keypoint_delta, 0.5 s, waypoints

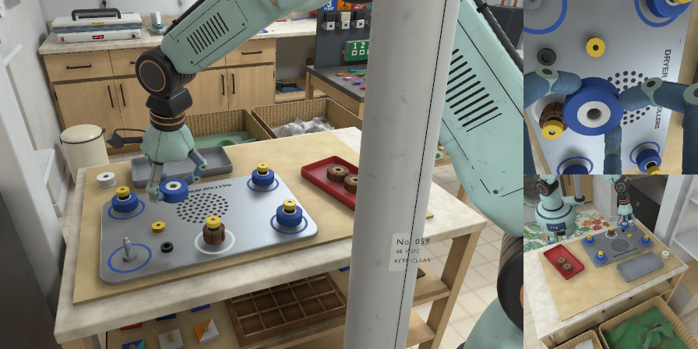R -190 401 645, -15 97 16, 23 -12 97, 45, tips 0 -38 137, 15 8 127, -30 20 135. Base. Camera 524, 0 50 86, 100 0 0

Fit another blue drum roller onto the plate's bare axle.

R422519420510497499485504473t500516494i500500500m512481492
